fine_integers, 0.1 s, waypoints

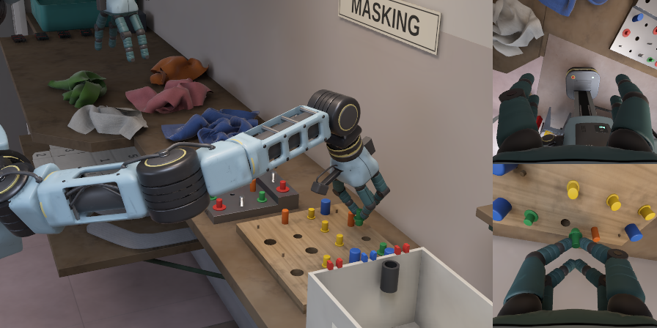R 599 -517 79, 44 -3 -90, 7 100 0, 6, tips 18 -10 131, 19 13 131, -19 6 130, -19 -5 130. L 486 103 271, 0 0 -100, 0 -100 0, 112, tips 19 66 131, 19 -66 131, -19 -66 131, -19 66 131. Base. Camera -342 -1242 667, 61 68 -40, 75 -67 0
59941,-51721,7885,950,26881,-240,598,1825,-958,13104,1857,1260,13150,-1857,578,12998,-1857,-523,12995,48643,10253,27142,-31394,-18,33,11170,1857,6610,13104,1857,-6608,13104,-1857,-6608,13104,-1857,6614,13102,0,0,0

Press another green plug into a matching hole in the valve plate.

59403,-43078,9826,-280,26895,31,0,1826,219,12606,1857,-587,12319,-1857,-774,12276,-1857,829,12266,48698,10321,27083,-31409,-17,13,11170,1857,6610,13104,1857,-6608,13104,-1857,-6608,13104,-1857,6614,13102,6,-47,-5
